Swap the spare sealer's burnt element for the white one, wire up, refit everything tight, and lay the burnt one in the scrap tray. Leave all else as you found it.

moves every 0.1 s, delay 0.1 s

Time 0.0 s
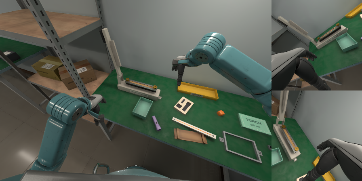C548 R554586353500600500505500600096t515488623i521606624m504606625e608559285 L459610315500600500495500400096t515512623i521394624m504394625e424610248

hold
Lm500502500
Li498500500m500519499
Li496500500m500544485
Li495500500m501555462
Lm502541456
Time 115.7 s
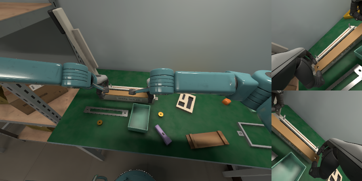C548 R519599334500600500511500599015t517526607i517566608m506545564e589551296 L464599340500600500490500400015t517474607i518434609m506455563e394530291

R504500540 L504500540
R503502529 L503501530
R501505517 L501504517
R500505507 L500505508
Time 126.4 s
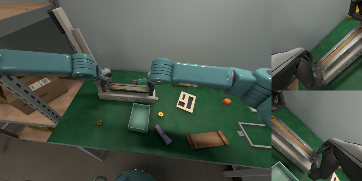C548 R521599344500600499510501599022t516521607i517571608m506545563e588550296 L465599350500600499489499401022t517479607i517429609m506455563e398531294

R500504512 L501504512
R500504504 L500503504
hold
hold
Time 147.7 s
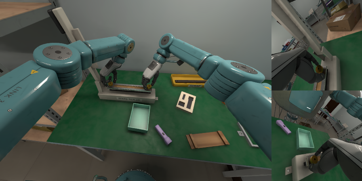C548 R520599348500600500419500442019t515523624i515571626m507544574e566548302 L466599354500600500581500559019t515477624i515429625m506457574e453540308

hold
hold
Rt500505500i500494500 Lt500495500i500505500
R500500500500501500500 L500500499500501500500
R500500500500503500500i500493499 L500500499500503500500t500495500i500505500
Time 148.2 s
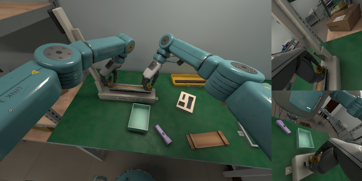C548 R520599348500600500418500442014t515526624i515567626m507544574e566548302 L466599354500600500581500558014t516474624i515432626m506457574e453540308

R500500500500505500500t500504500i500493499 L500500500500506500500t499496500i500505500
R501500500500511500500t500501500i500498500 L500500500500511500500t499500500i500503500e491491500
R501500500500518500500t501508498i501492498m500500499 L500500500500518500500t500494498i501507498m500500499
R501500500500532500500t502515495i503485495m500500497e544503491 L500500500500531500500t501487496i502514495m500500497
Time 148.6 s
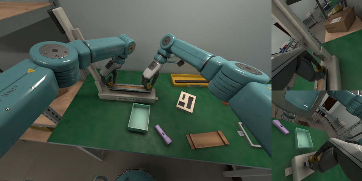C548 R520600348501600500410501456012t515527624i515565626m507544574e573549301 L466600354500600500590500544012t515472624i515434626m506457574e449537308

R500500500500544501500t502519494i503480493 L500500500500543500500t502480494i503519493
R501500500500549501500m500500497 L500499500500549500500m500500497
R501500500500549501500i502480493m500500497e541491485 L500499500500549500500m500500497e467480497
R500499500500546501500m500500497 L500500500500545500500m500500497
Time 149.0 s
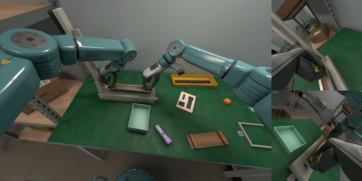C548 R520600348501600500402501521010t515529624i515564625m507544570e593548295 L466600354500600500598500478010t516471624i515436625m507456570e436529308

R500499499500542501500m500500497 L500500500500542500500m500500497
R500500499500541500500e510490496 L500500500500540499500e469487492
R500500500500541500500m500500497 L499499500500540499500m500500497
R500499500501542500500 L499499500500541500500
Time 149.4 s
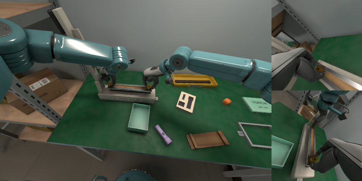C548 R520600348500600499432501573010t514529624i515564625m507544567e598543293 L466600354500600500567500426010t516471624i515436625m507456567e422524305

R500500500501545500500t504518494m500500497 L500500500500544500500m500500497e464495487
R500500500500549500500 L500500500500547500500
R500499500500551500500 L499500500500550500500e463496482
R499499500500551499500t503518495m500501499 L499500500500550500500t501481494m500499498
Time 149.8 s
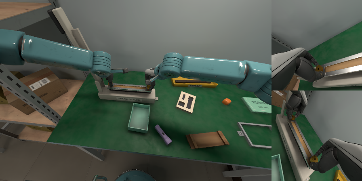C548 R520600348499600499494501600010t515529624i515564625m507544564e590545296 L466600353500600500505500400010t516471624i515436625m507456564e407522298

R499499500500546499500 L499500500500545499500
R499499500500540499500e464503510 L500500500499540499500e486496490
R499499499500534499500 L500500500499533500500e496490495
R499499499501521499500 L500499501500519500500
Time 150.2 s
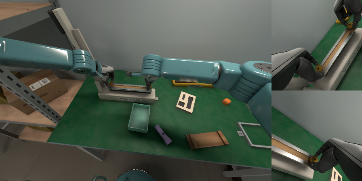C548 R520600348499600500546501589011t515529624i515564625m507545563e576546300 L466600353500600500453500412010t516471624i515435625m507455563e401520294

hold
R499499500500501499500 L500499501500501499500
R499499500
L500499501500500500500
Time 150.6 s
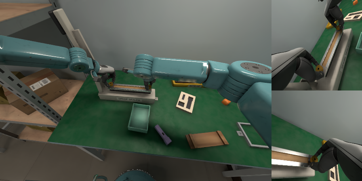C548 R520601348500600500557500582010t515529624i515564625m507545563e574547301 L466600354500600500443500418010t516471624i515436625m507455563e400521294

Rt501513497i502486496 Lt500487496i502513496
R499499500500499500500t501504499i501496499 L500499501500498500500t500496499i501504499
R499499500500497500500t500499500i500501500 L500499501500497500500t500501500i500499500
R500499500500493500500t500499500i500501500 L500500500500494500500t500501500i500498500
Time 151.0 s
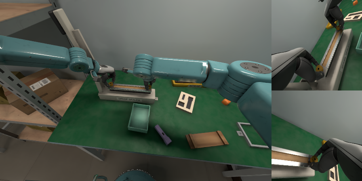C548 R520600348500600500556500583011t515529624i515565626m507545563e574547301 L466600354500600500444500417012t516472624i515435625m507455563e400520294

R500500500500488500500t500498500i500501500 L500500500500488500500t500501500i500498500
R500500500500479500500t500497500i500501500 L500500500500478500500t500502500i500498500
R501500500500469500500t500495500i500504500m500499502 L500500500500469500500t500503500i500497500
R501500500499457500500t500496500i500504499m500499506 L500500500500457501500i500498500
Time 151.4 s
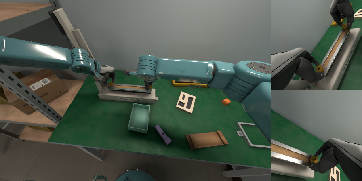C548 R520600348500600500534500594015t515526624i515568626m507545563e582546299 L466600354500600500465500406015t516474624i515433625m507455563e402522295

R501500500499449500500m500498507e539494488 L500500500500449501500t500502500m500500502e530502517
R501500500500447500500i500501500m499499507 L501500500500446500500t499501500i500499500m500501506
R500500500500448501500m499500505e528493488 L500500500500447500500t499501500e542502518
R500500500500452501500m500500502e517490492 L500500500500452500500i500499500m500500506
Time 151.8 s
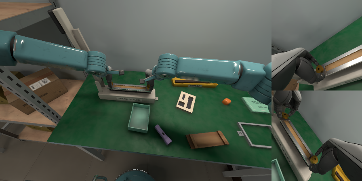C548 R520600348501600500463501593019t514523624i515572625m506543571e596543294 L466600354501600500536499407018t516477624i515431625m507456566e416522302

R500500500500457501500m500501502 L500500499500457501500m499500506
R500500501500460500500 L500501499500459501500
R501500501500461500500m500501502 L500501500500460501500
R500500501500460500500 L501500500500461500500m500500502e530510506
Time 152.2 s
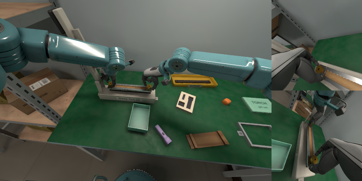C548 R520600348501600500412501548020t514523624i515572626m506543573e597543293 L466600354500600500588500453019t515477624i515429625m506457573e430527307

R499499500500456500500e477525508 L500500500500458500500
R499500500500450500500 L500500500500452500500
R500501499499448500500 L500501500500449500500
R500500500500452500500 L500500500500452500500
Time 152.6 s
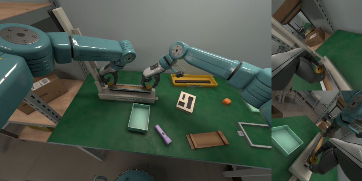C548 R520600348500600500400500490020t514523624i515571626m506544574e583551298 L466599353500600500599500510019t515477624i515429625m506457574e443533308

R500500500500456500500 L499500500500457500500
R500499500501470500500 L499500500500472500500
L499500501500489501500
hold
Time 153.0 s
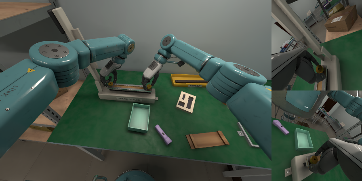C548 R520599348499600500419499442020t514523624i515571626m506544574e566548301 L466600353500600500581500559019t515477624i515429625m506457574e453539307

hold
R499500501500500499500
R499500500 L499500500
R500500500t500504500i500495500 Lt500495500i500503500
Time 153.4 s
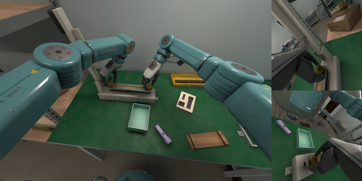C548 R519599348499600500419499442020t514523624i515571626m506544574e565548302 L466599353500600500581501558019t515477624i515429625m506457574e453539308

Ri500494500
R500500501500502499500t500504500i500494500e502496500 L500500501500501499500t500495500i500504500
R500500500500504499500t500504500i500494500 L500500501500504499500t500496500i500504500
R500500500500507500500t500504500i500498500 L500500500500507500500t500501500i500504500
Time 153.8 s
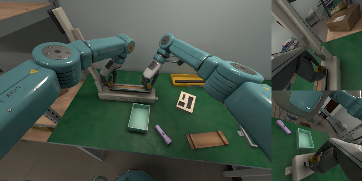C548 R520599348501600500417501444013t515526624i515566626m506544574e567547302 L466599354500600500583500556013t515472625i515433625m506457574e452539308

R500501500500512500500t501501500i501496499 L500500500500513500500i500501500e491491501
R500500500500522500500t502508498i502489497m500500498 L500500500500522500500t500493498i500505499m500500499
R501500500500536500500t502516495i503482494m500500497 L500500500500535500500t501485496i502512496m500500497
R501500500500546501500t502520494i503480493m500500497 L500500500500545500500t502479494i503518494
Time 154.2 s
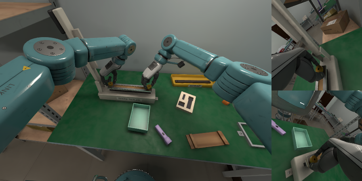C548 R520600348501600500406501465012t515527624i516564626m507544573e580549299 L466600354500600500594500534011t516472624i515434625m506457574e445534308

R501500500501549501500m500500497e549495484 L500500500500549500500t501481494m500500497e467478498
R501500500501548501500i503480493m500500497 L499499500500548500500m500500497
R501500500500545501500t503519494m500500497 L499499500500544500500m500500497
R500500499500542501500m500500497 L499500500500541500500m500500497
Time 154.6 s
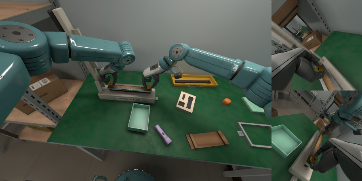C548 R520600348501600500406501534010t514529624i516564626m507544569e596546294 L466600354500600500594500466010t515471624i516435625m506457570e431527307

R500499499500541500500e508491497 L499500500500541500500e469487492
R500499499500542500500m500500497 L499500500500541499500t502481494m500500497
R500500500500544500500 L499499501500543499500
R499500500500548500500t505518495i503479493m500500497 L499499501500546500500m500500497e462493485
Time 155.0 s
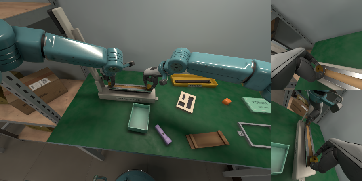C548 R520600348500600499449501586010t513529624i516564626m507544566e597544293 L466599353500600500550500414010t515471624i516435625m506457566e417522303

R499499500500550500500 L499500501500549500500
R499499500500551499500 L499500501500550500500
R499499500500549499500m500501498 L499500501500548499500m500499498e469499483
R499499500501544499500 L499500501500543499500
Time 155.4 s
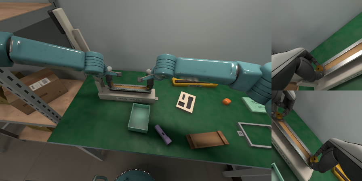C548 R520600348499600499510501600010t514529624i516564626m507544564e585546298 L466600353499600500489500401010t516471624i516435625m506457564e403522296

R499499500501539499500e464503509 L499500500500539499500e490492492
R499499500500529499500 L499499501500528499500
R499499500500515499500 L500499502500514500500
hold
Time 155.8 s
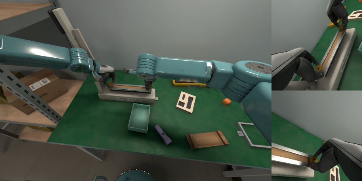C548 R520600348499600500555501583011t514528624i516563626m507545562e574547301 L466600353500600500444500417010t516470624i516435625m506456563e401520294

L500499501500500500500
hold
R498499500
Rt502510498i501490497 Lt501491498i501509498
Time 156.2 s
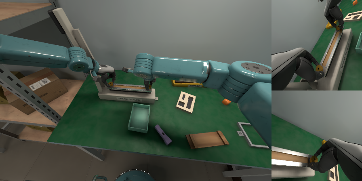C548 R520600348500600500557500582011t514528624i516564626m507545562e574547301 L466600353500600500443500418010t516471624i516435625m506456563e400520294

R499499500500498500500t500499500i500499500 L500499501500498500500t500499500i500500501
R499499500500495500500i500501500 L500499501500495500500t500501500i500499500
R499499500500492500500t500498500i500501500 L500500501500492500500t500501500i500498500
R499500500500485500500t500498500i500501500 L500501500500485500500t500501499i500498499
R500500500500475500500t500497500i500501500 L500501500500475500500t500502500i500497500
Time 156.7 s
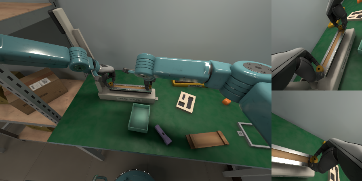C548 R520600348500600500546500589015t514526624i515567626m507545562e577547300 L466600354500600500454500411014t516474624i516433625m506456563e401520294

R500500500500464500500t501496500i501505499m500499504e531493493 L501500500500464500500t500502500i500499500
R501500500500453500500t501497500i500505499m500498507 L500500500500453500500t500501500
R501500500499447500500i500503499m500499508 L500500500500447500500t500502500m500501502
R501500500500446500500m500499507 L501500500500446501500i499499500m500501506e541501519
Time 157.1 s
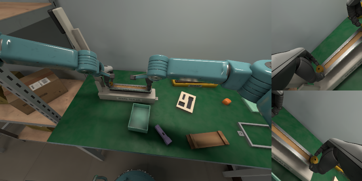C548 R520600348500600500493500600019t515523624i516571625m507543567e592545296 L466600354501600499506499400016t516475624i516432625m506456563e409522299

R500500500500449500500m499500505e522490490 L500500500500449501500i499498500m500501508
R501500501500455500500 L500500500500454501500t499501500m500501507
R501499501500459501500 L500501499500458500500m500500505
R500499501499460501500 L500500500500460500500i500499500e533508509
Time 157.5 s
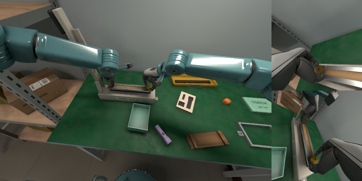C548 R520600348501600500425501566019t515523624i516571625m506543573e598542293 L466599354501600500575500434018t515477624i515430625m506457571e425524305

R500500501500461500500m500500501 L500500500500460501500m500500502
R499500501500460500500 L500500500500460501500m500499502
R500501500500455500500 L500501500500457500500
R500500500500450500500 L500500500500452500500
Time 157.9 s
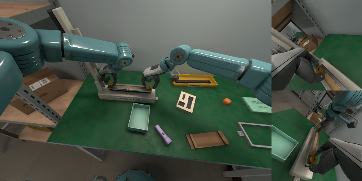C548 R520599348501600500401501512019t515523624i516571625m506543574e591548296 L466599354500600500599500489019t515477624i516429625m506457574e437530308

R499500499500450500500 L500500500500451500500e534519501
R499500500500453500500 L500500500500454500500
R500500500500460500500 L499500500500461500500
R500500499500476500500 L499501500500477500500
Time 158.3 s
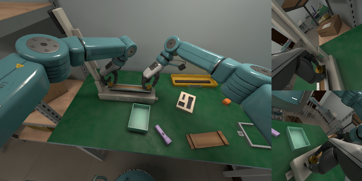C548 R520600348499600500412499453019t515523624i516571625m506543574e569548301 L466600354500600500588500547019t515477624i516429625m506456574e451538308

hold
hold
hold
Rt500503500i499498500 Lt500497500i500502500
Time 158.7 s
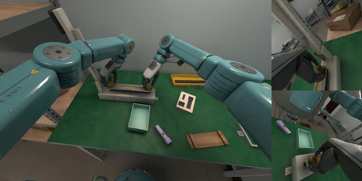C548 R520600348500600500419499442019t515523624i516572625m506543574e565548302 L466600354500600500581500558019t515477624i516429625m506456574e452539308

R500500501501501499500t500505500i499497500 L500499501500501500500t500495500i500504500
R500500501501503499500 L500499501500503500500
R501500500500506500500t500504500i500496500 L500500500500506501500t500496500i500504500
R500501500500511500500t500504500i500496500 L500500500500511500500t500496500i500504500
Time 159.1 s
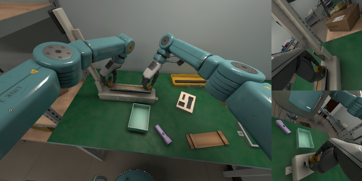C548 R520600348501600501417501444014t515527624i515569625m506543574e568548301 L466600354500600500583500556013t515473624i516432625m506456574e452539308

R500500500500518500500t500499500i500496500 L500500500500518500500t500501500i500504500
R500500500500531500500i500496500e544503492 L500500500501531500500t500497499i500503499e477483502
R500500500500544500500t500501500i500501500 L500500500501543500500t500490497i501510497m500500498
R501500500500549501500t501509498i501494498m500501499 L500500500500549500500t501482495i502516495m500500497
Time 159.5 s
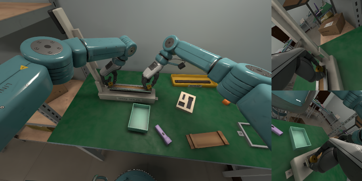C548 R520600348502600500401502486013t515526624i515567625m506543574e584549298 L466599354500600501599500515011t515472624i515435625m506456574e443532308

R501499500500549501500t502516496i502486496m500500497 L500500500499549500500t502481494i503518494m500500497e469480497
R500499500500546501500t502520494i503481494 L500499500499545500500t502481494m500500497
R499499499500543501500m500500497 L500499500500542500500m500500497
R499499499500541501500m500500497 L499500500500540499500m500500497
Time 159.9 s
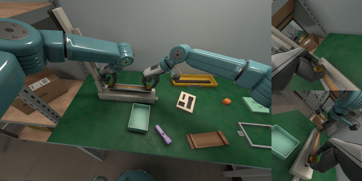C548 R520600348501600500410501544009t514530624i516565625m506543571e597544293 L466600354500600500590500456010t515471624i516436625m506456570e430525306

R499499500500540501500t503518494m500500497 L499499500500540499500t502481494m500500497e468489491
R499499500500541500500t504518494m500500497 L499499500500541500500
R499499500500545500500m500500497 L499500500500544500500m500500497e465493487
R499499500500549500500 L499500501500547499500
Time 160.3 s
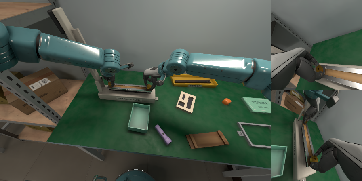C548 R520600348500600499458501591009t513530624i516565625m506543567e596542294 L466600354500600500541500409010t516471624i516436625m507456567e415522302

R499499501500552500500t505518494m500500497 L499499501500549499500m500500497e461499482
R499499501500551500500 L499500501500550500500
R499499501500546499500 L499500501500545500500e476498486
R499499501500541499500m500501498 L499500500499540499500t501481494m500499499e488492491
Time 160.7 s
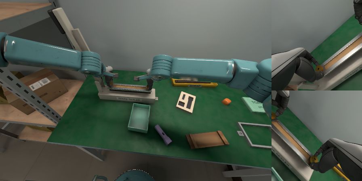C548 R520600348499600500527501596010t513529624i516564625m506543564e583544299 L466599353499600500472500404010t516471624i516435625m507456564e402521295

R500499500500535499500 L499500501499533499500
R500499500500521499500 L499499502500519499500e500493497
R499499500
R499499500499502500500 L500499501500501500500
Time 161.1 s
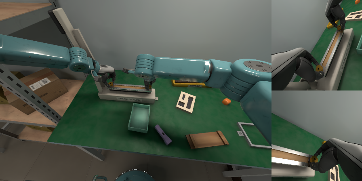C548 R520601348500600500556500583010t514529624i516564625m506544563e574546301 L466600354500600500443500418010t516471624i516435625m507455563e401519294

Rt506519494m500501500
hold
Rt504514497i501488497 Lt500487496i501512496
R499499501500499500500t501504499i500497499m500499500 L500499501500498500500t500496499i500504499
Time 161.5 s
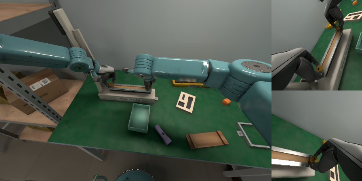C548 R520601348499600500557500582011t514529624i516564625m506545563e574546301 L466600354500600500443500418010t516471624i516435625m507455563e401519294

R499499501500497500500t499499500i500501500 L500499501500497500500t500501500i500499500e498504501
R500499500499494499500t500499500 L500500501500494500500t500501500i500498500
R500499500499489499500t500499500i500502500 L499500501500488500500t500501500i500498500
R500499500499479500500t500498500i500502500 L500500500500479500500t500501500i500497500
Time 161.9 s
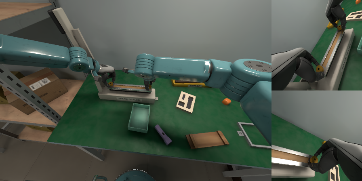C548 R520599348500600500548500588014t513527624i516567625m506544563e576545300 L466599354500600500452500412014t516474624i516433625m507455563e401520294

R501501500499469500500t500497500i500503500 L501501499500469500500t500502499
R501501500500457500500e536495490 L501501500500457500500i500499500e519502512
R501500500500449500500t501498500i500501500m500500503 L500500501500449500500t500503500m500500502
R501500499500446500500m500500506 L501499500500446500500i500499500m500501505
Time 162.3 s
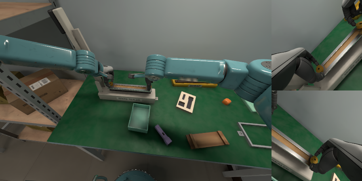C548 R520599348500600500501500600017t513524624i516569625m506544563e590544297 L466600354501600500498500400017t516475624i516431625m507455563e408521298

R500500499499447500500i499501500m500500506e526493488 L500500500500447501500t499501501m500500506e543502518
R500501500499453501500t501499500m500500506e516489492 L500501499500452501500i499498500m500500506
R500499501500458501500m500500505 L500500499500457501500t499500500m500500506
R500500501500460501500m500499504 L500501499500459500500m500501505
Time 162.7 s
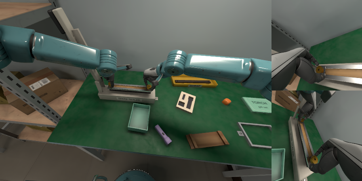C548 R520600348501600499434501576019t514523624i515570625m506544570e598541293 L466600354500600500565500424019t516477625i515430625m507456570e424523305

R500500501500460500500m500500502 L500500500500460500500
R500500501500460500500m500500502 L500501500500461500500e529511506
R500500500500457500500e477525508 L500500500500458500500
R500500500500451500500 L500500500500452500500
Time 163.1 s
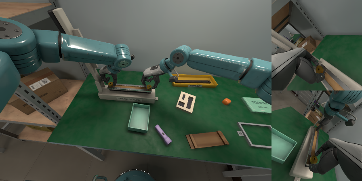C548 R520600348501600500404501527019t515523624i515571625m506543573e592548295 L466600354500600501597500474019t515477624i515429625m507457574e436528308

R500501499500448500500 L500501500499449500500
R499500500500451500500 L500501500499452501500
R499500500500456499500 L500500500500457501500
R500499500501470499500 L500499500501472500500
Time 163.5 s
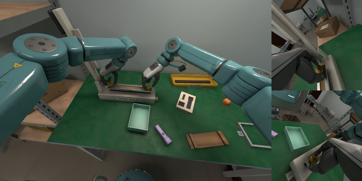C548 R520600348500600500413499451019t515523624i515571625m506543574e570549301 L466600353500600499587500550019t515477624i515429625m507457574e451538308

L499500501501489500500
L499500501500498500500
R501500500500500499500
hold
